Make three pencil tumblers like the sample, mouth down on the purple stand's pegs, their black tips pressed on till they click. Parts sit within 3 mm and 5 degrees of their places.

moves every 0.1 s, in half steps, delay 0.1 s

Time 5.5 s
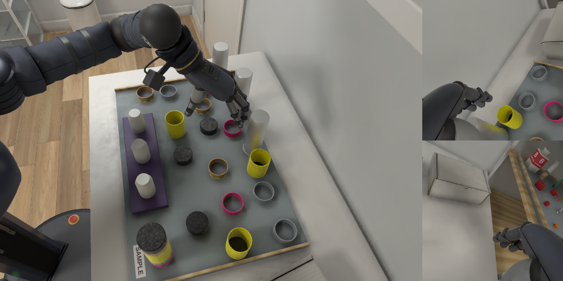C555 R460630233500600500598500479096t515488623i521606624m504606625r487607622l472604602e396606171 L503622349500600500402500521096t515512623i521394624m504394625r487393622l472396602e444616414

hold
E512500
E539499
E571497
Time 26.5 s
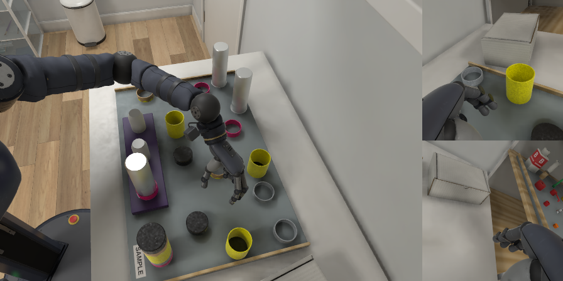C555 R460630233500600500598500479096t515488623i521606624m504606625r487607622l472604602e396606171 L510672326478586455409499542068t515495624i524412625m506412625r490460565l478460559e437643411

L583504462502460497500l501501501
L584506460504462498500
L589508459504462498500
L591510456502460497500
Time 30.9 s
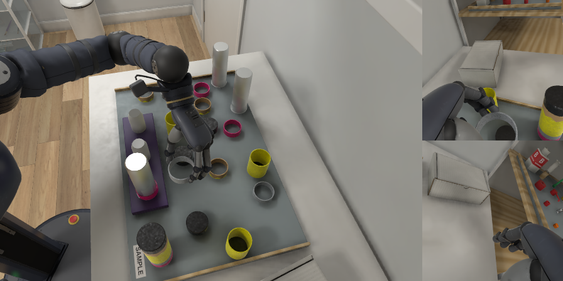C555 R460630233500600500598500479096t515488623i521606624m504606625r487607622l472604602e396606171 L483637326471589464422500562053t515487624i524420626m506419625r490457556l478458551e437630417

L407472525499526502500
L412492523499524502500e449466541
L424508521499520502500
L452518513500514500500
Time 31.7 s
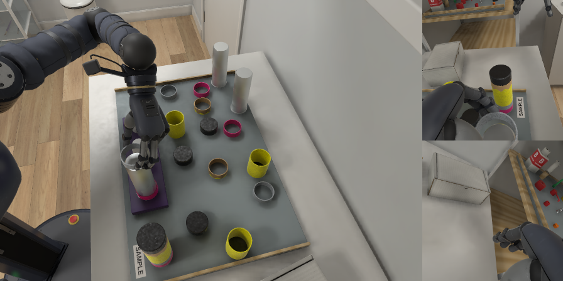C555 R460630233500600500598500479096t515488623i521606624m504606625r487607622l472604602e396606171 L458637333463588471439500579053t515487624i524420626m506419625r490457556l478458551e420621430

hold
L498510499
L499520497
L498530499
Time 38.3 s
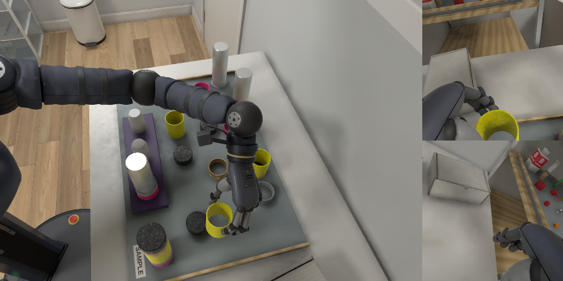C555 R460630233500600500598500479096t515488623i521606624m504606625r487607622l472604602e396606171 L505651306459589478452500588053t515487625i524419625m506419625r490459557l478459552e458635386

L429432543
L427434542t502486498r500498499
L426436543e472474556
L425440545
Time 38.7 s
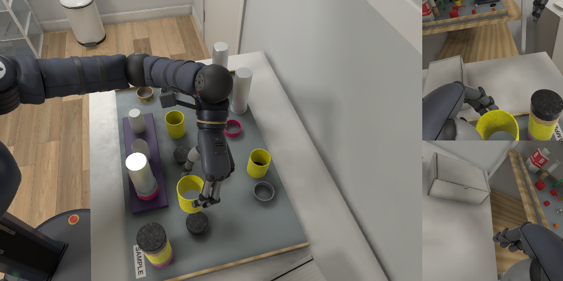C555 R460630233500600500598500479096t515488623i521606624m504606625r487607622l472604602e396606171 L490636315460589477452501588053t515487625i524419625m506419625r490458556l478458551e452632399

L422442546
L419448546
L418456548
L425478545
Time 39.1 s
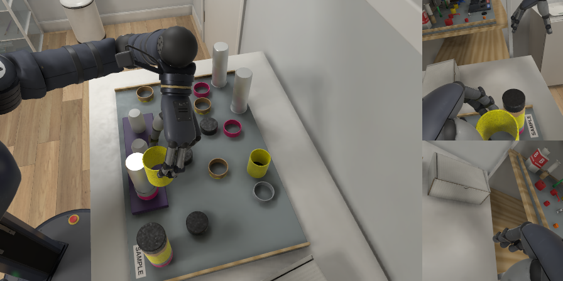C555 R460630233500600500598500479096t515488623i521606624m504606625r487607622l472604602e396606171 L472624325460589478452501588053t515487624i524419625m506419625r490457556l478458551e444627412

L436500538
L460516522
L485524509
L499518502
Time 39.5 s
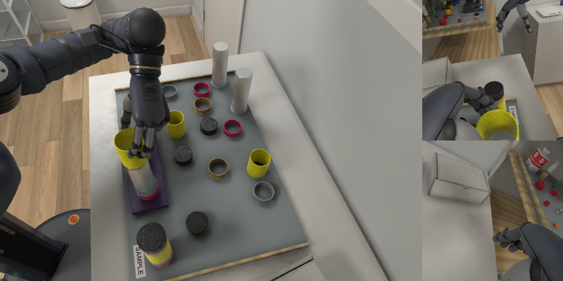C555 R460630233500600500598500479096t515488623i521606624m504606625r487607622l472604602e396606171 L458623333459589477452501588053t515487624i524419625m506419625r490457556l478458551e433624422

hold
hold
hold
L500510500501500498500
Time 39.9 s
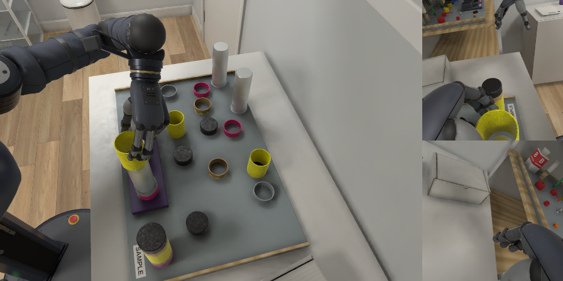C555 R460630233500600500598500479096t515488623i521606624m504606625r487607622l472604602e396606171 L458625333459588477453500588053t515487624i524419625m506419625r490457556l478458551e431624423

L500524500502500497500
L500536500
L500546500
L499566502
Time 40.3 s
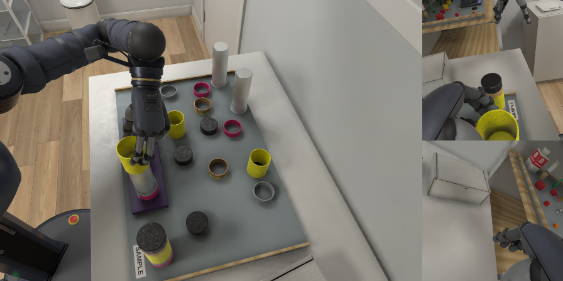C555 R460630233500600500598500479096t515488623i521606624m504606625r487607622l472604602e396606171 L458631333460589478453500588053t515487624i524419625m506419625r490457556l478458551e429625424

L499584502
L500592500e469506516
L500588500
L500566500t500487499
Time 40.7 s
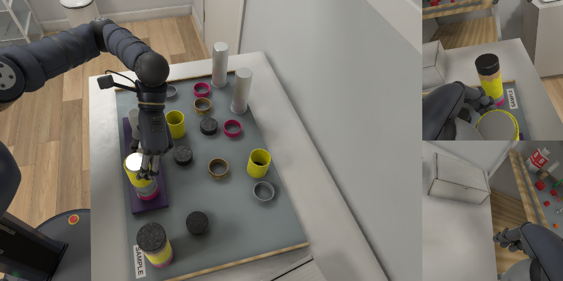C555 R460630233500600500598500479096t515488623i521606624m504606625r487607622l472604602e396606171 L458650333460589478453500588053t515487624i524419625m506419625r490457556l478458551e423627427

L500542500
L500520500
hold
hold
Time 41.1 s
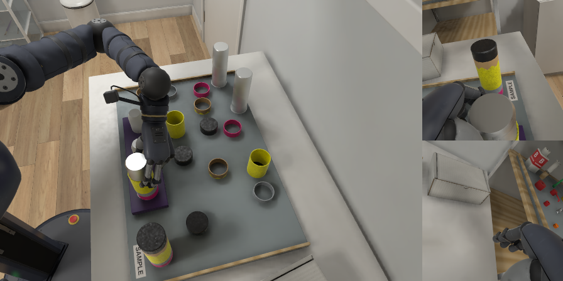C555 R460630233500600500598500479096t515488623i521606624m504606625r487607622l472604602e396606171 L458658333460589478453500588053t515487624i524419625m506419625r490457556l478458551e420629428

L500502500t500493500i500504500m500503500
Lt501500500i500501500m500501500
Lt500501500i500498500m500498500
L502500501t500502500i500497500m500497500
L506492501t500503500i500496500m500496500
L516488505499502497500t500506500i500494500m500495500r500501502l500501501
L538498514501506494500i500496500m500496500r500500504l500502504
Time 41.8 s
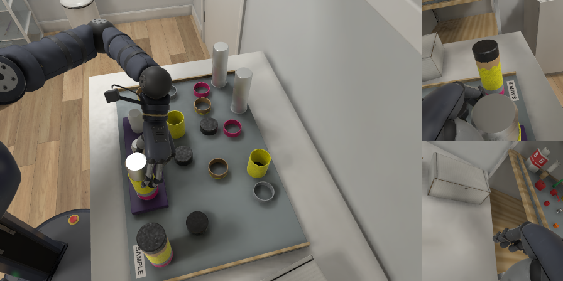C555 R460630233500600500598500479096t515488623i521606624m504606625r487607622l472604602e396606171 L459657334460589478453500588061t515491625i524415625m506415625r490457556l478458551e421629428

L562512525505512492500t500503500m500497500r500501504l500501503
L580524531507516488500r500503504l501501506
L588530533507518485500r500502504l501501504
L587532535507520485500r500502503l501501504
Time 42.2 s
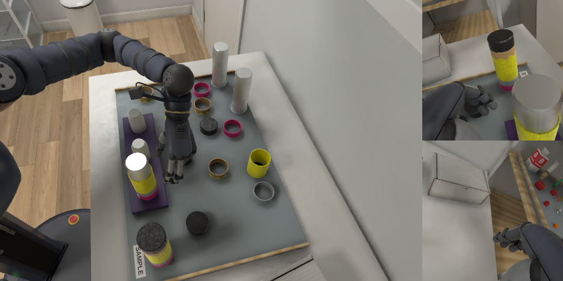C555 R460630233500600500598500479096t515488623i521606624m504606625r487607622l472604602e396606171 L474660339466593485462501592068t515495625i524412625m506412625r490460562l478461557e426633423

L585534534506520483500r500500502
L583534533506520483500r500500502
L583536533505520484500
L578536530504518486500r500500502
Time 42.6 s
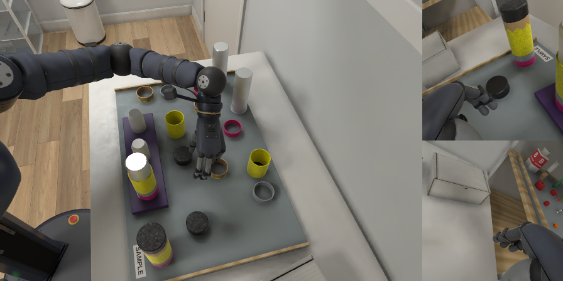C555 R460630233500600500598500479096t515488623i521606624m504606625r487607622l472604602e396606171 L494668347475597494477500597068t515495625i524412625m506412625r490460565l479461560e436638415

L567534528503514488500
L547526520502508489500
L526518511501504494500
L511510505502502497500
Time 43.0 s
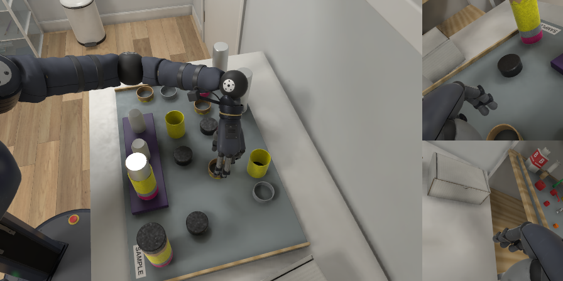C555 R460631233500600500598500479096t515488623i521606624m504606625r487607622l472604602e396606171 L507675352482598497486501599068t515495625i524412625m506412625r490460566l479461560e443639407

L503502502
hold
hold
L500508500
L500520500
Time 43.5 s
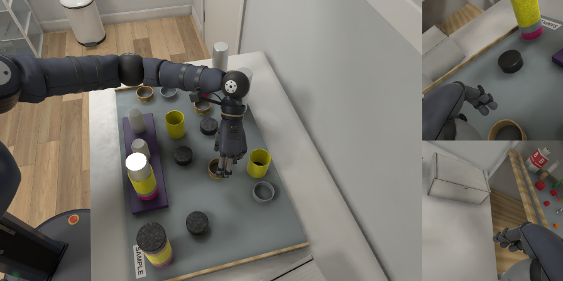C555 R460630233500600500598500479096t515488623i521606624m504606625r487607622l472604602e396606171 L508676353483599498486500599068t515495625i524412625m506412625r490460566l479461560e443640406

L500532500
L500540500t500496500i500505500m500504500
L500534500t500489500i500506500m500505500
L500522500t500490500i500506500m500505500
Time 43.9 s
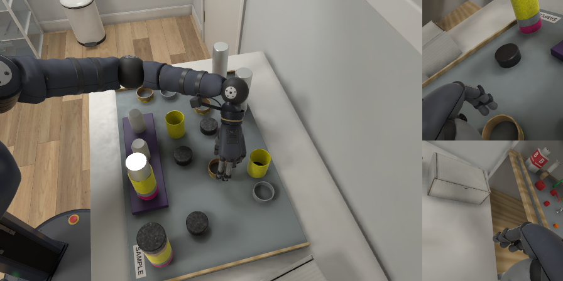C555 R460630233500600500598500479096t515488623i521606624m504606625r487607622l472604602e396606171 L508682353483598498486500599066t515494625i524413625m506412625r490460566l479461560e443642405

L498510499t500496500i500505500m500505500
Lt500503500i500501500m500505500
Lt500497500i499502500m500501500r500499499
Lt500489499i499503500m500501499r500500498l500499498
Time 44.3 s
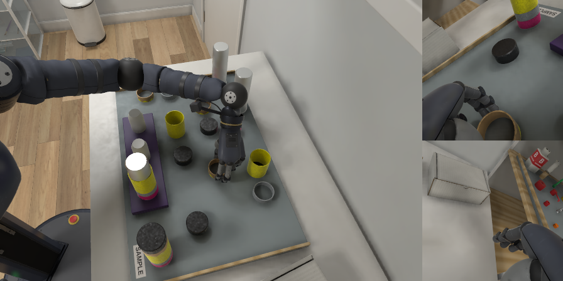C555 R460630233500600500598500479096t515488623i521606624m504606625r487607622l472604602e396606171 L508685353483599498486500599056t515489625i524418625m506418625r490460566l479461560e442643404

Lt501484498i499506500m500503499r500500497l501500497
Lt501487498m500505499r500500497l501500497
L500498500t501487498i500509499m500507499r500500497l501500497
L500486500r500500497
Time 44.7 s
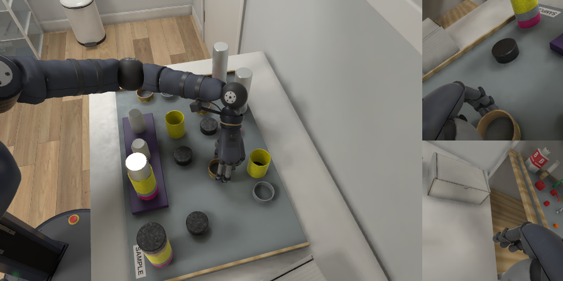C555 R460630233500600500598500479096t515488623i521606624m504606625r487607622l472604602e396606171 L508685353483599498486500599053t515486624i524418625m506417625r490460563l479461557e442643405

L498470499r500500497l500500498e501484510
L489444495t501487499r500500497l500500498
L476420490
L460408485i499507500r500499498l500499498
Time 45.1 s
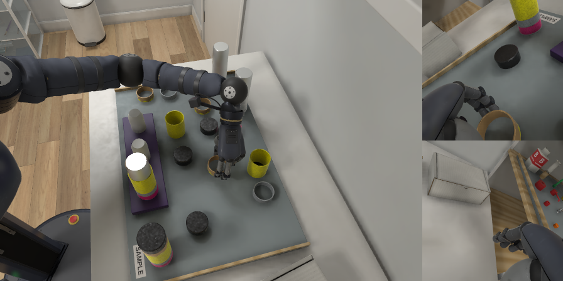C555 R460631233500600500598500479096t515488623i521606624m504606625r487607622l472604602e396606171 L507678352483599498486500599053t515487624i524419625m506418625r490460560l479461554e443640407

L449410480
L443412478
L439416476r499499499l500499499
L434420473
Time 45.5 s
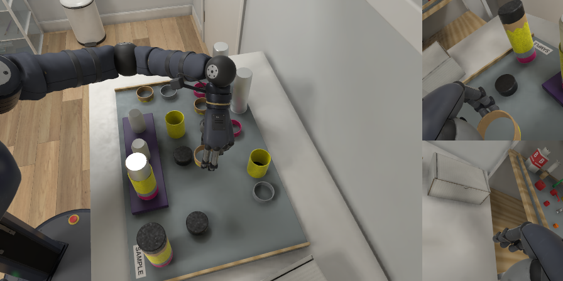C555 R460630233500600500598500479096t515488623i521606624m504606625r487607622l472604602e396606171 L496658348484599498486500599053t515487624i524419626m506418625r491459558l479460552e440635412

L429424470
L427426469r500499499l500499499
L423432469e497472512
L419440468
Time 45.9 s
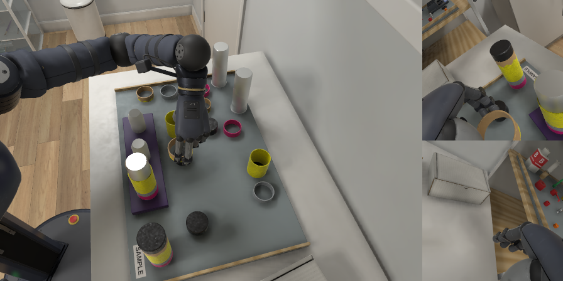C555 R460630233500600500598500479096t515488623i521606624m504606625r487607622l472604602e396606171 L481641342484599498486500599053t515487624i524419626m506418625r490459557l478459551e438630416

L415452466
L423478469
L439504474
L463522484
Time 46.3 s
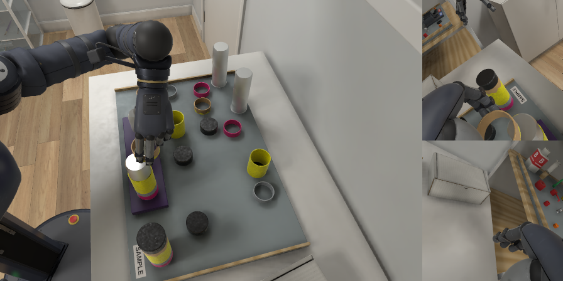C555 R460630233500600500598500479096t515488623i521606624m504606625r487607622l472604602e396606171 L463631335484599498486500599053t515487624i524419626m506418625r490458556l478458551e437626418

L487528494
L498518499
hold
hold
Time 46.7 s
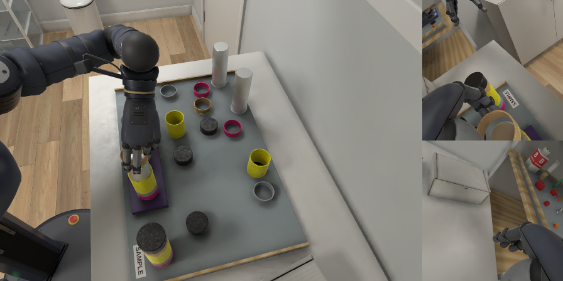C555 R460630233500600500598500479096t515488623i521606624m504606625r487607622l472604602e396606171 L458636333483598498486500599053t515487624i524419626m506418625r490458556l478458551e435627420

L500508500499500502500
L501518503498500503500
L501526503
L500532500
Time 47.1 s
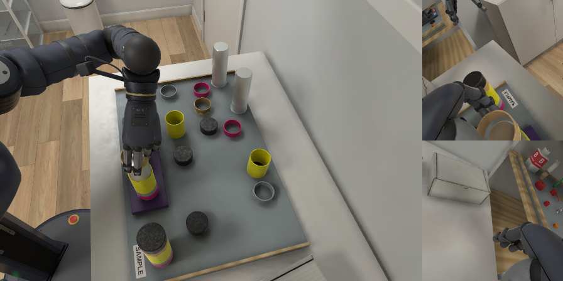C555 R460630233500600500598500479096t515488623i521606624m504606625r487607622l472604602e396606171 L458638333482598497486500599053t515487624i524419626m506418625r490458556l478458551e434628421

L500542500
L500548500
L500542500
L500528500
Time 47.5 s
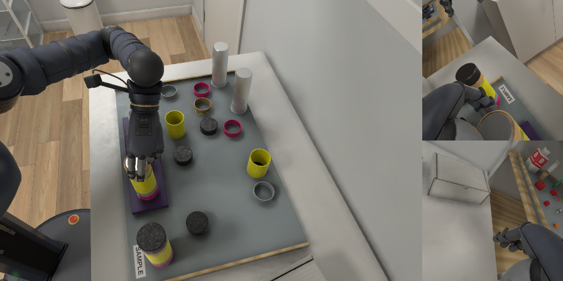C555 R460630233500600500598500479096t515488623i521606624m504606625r487607622l472604602e396606171 L458647333481598497486500599053t515487624i524419626m506418625r490458556l478458551e430630422

L500514500
hold
hold
hold
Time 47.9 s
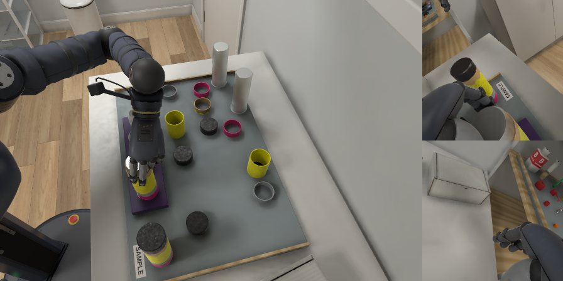C555 R460630233500600500598500479096t515488623i521606624m504606625r487607622l472604602e396606171 L458651333481598497486501599053t515487624i524419625m506418625r490458556l478458551e429631423

Lt501490499i499506499m500504499r500499500
L500502500t500497500i500502500m500501500
L500500500t500501500i500499500m500499500r500501500
L502498501t500502500i500498500m500498500r500501500
L513494501t500503500i500497500m500497500
L526486504t500504500i500496500m500496500
L543476506500504500500t500506500i500494500m500496500r500500503l500502504
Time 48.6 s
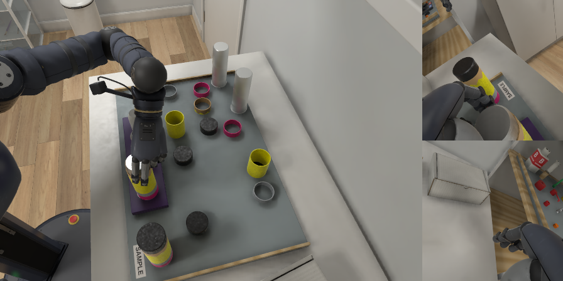C555 R460630233500600500598500479096t515488623i521606624m504606625r487607622l472604602e396606171 L460650333481598497486501599059t515490624i524416626m506415625r490458556l478458551e429631422

L559474504500508500500t500504500i499496500r500501503l500501503
L561500486500512500500r500501507l501502505
L556532467501516498500l500500503
L556554452501518498500l500500503
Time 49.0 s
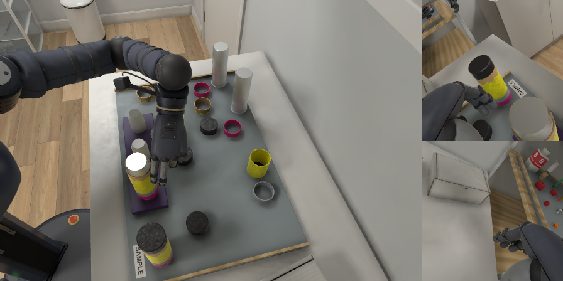C555 R460630233500600500598500479096t515488623i521606624m504606625r487607622l472604602e396606171 L472648332481598498493501600068t515495624i524411626m506412625r490460562l478460555e437633415

L558564444501520498500r500500502l500500502
L558568444501522498500r500500502
L555570445499522497500r500500502l501500501
L550568446499520497500l501500501
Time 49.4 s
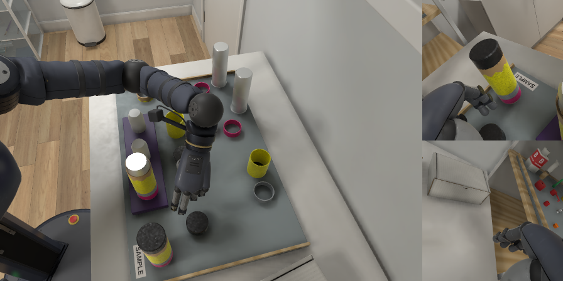C555 R460630233500600500598500479096t515488623i521606624m504606625r487607622l472604602e396606171 L485662320481598502509500600068t515495624i523411626m506412625r490460565l478460558e448640400

L544562452499516497500
L530548467499510497500l500501501
L515532483499506497500
L506514494
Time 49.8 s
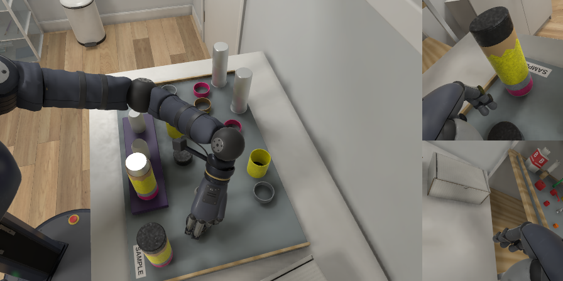C555 R460631233500600500598500479096t515488623i521606624m504606625r487607622l472604602e396606171 L493675311482598503520500598068t515495624i523411626m506412625r490460566l479461559e454644385

hold
hold
hold
L500508500
L502520501
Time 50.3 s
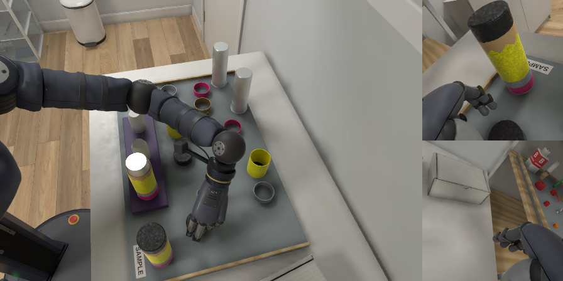C555 R460630233500600500598500479096t515488623i521606624m504606625r487607622l472604602e396606171 L494676311483599503521500598068t515495624i523411626m506412625r490460566l479461559e454645384

L499532502e496506502
L500538500t500496500i500503500m500504500
L502532501t500490500i500510500m500505500
L500522500t500495500m500505500
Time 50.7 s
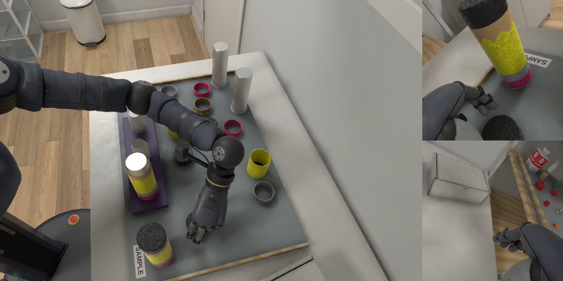C555 R460630233500600500598500479096t515488623i521606624m504606625r487607622l472604602e396606171 L494682311483598503521500598066t515494624i523412626m506413625r490460566l479461559e453646384

L498512499t500496500i500504500m500505500
Lt500501500i500498500m500505500
Lt500496500i500502500m500501500
Lt500490499i500505499m500502499r500500497l500499498
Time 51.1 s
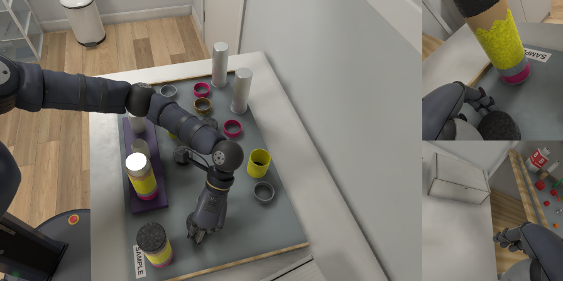C555 R460630233500600500598500479096t515488623i521606624m504606625r487607622l472604602e396606171 L494685311483599503521500598056t515490624i524418626m506419625r490460566l479461559e452648384

Lt501485498i500507499m500504499l501500497
Lt501487499r500500497l501499497
L500498500t501487499i499508500m500507500r500500497l501499498
L500486500r500500497l500500498
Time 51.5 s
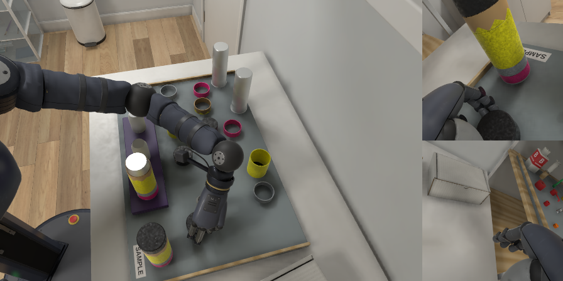C555 R460630233500600500598500479096t515488623i521606624m504606625r487607622l472604602e396606171 L494685311483599503521500598053t515487624i524419625m506418625r490460563l479460556e452648384

L500470500m500507499r500500497l500500498
L500446500500496500500
L499424502500492500500r500499497l500499498
L495408504500490500500
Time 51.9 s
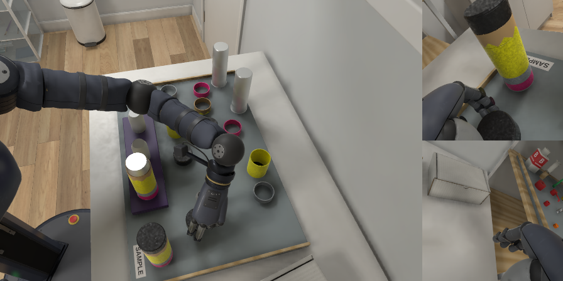C555 R460631233500600500598500479096t515488623i521606624m504606625r487607622l472604602e396606171 L494677311483599503519500598053t515488624i524420626m506419625r490460560l479460554e453645385

L490404508500490500500
L481402512500488500500i499507499r499499498l500499498
L471406517502486501500
L458412526502484501500e492466542
